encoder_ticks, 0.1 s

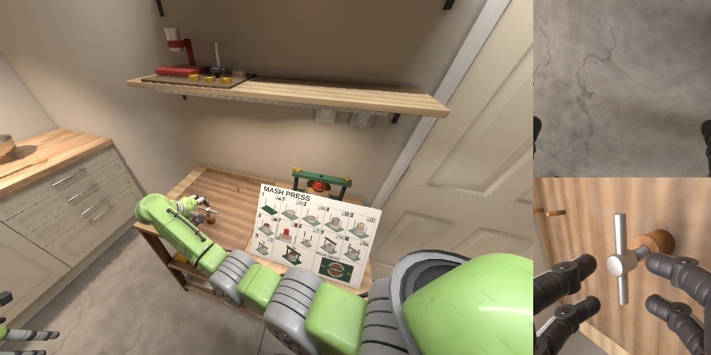R joints -38 50 2 55 101 116 31, 675 62 981, 52 -41 -75, -57 48 -66, 35, tips 19 -26 147, 18 25 147, -18 26 146, -18 -26 146. L joints 50 -4 60 67 135 142 138, 421 541 956, 27 6 -96, -49 -85 -19, 126, tips 18 74 147, 18 -74 147, -18 -74 147, -18 74 147. Torso joints 708. Base. Head -20 39. Camera 114 -25 1566, 73 -27 -63, -34 -94 0
1617,2621,2073,2676,3200,3366,2400,35,19,-26,147,18,25,147,-18,26,146,-18,-26,146,2618,2002,2731,2814,3580,3664,3620,126,18,74,147,18,-74,147,-18,-74,147,-18,74,147,708,0,0,2048,1821,2492

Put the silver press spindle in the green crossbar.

1615,2625,2067,2666,3201,3352,2402,36,19,-26,147,18,26,147,-18,27,146,-18,-26,146,2618,2002,2732,2814,3580,3665,3619,126,18,74,147,18,-74,147,-18,-74,147,-18,74,147,708,0,0,2048,1819,2492
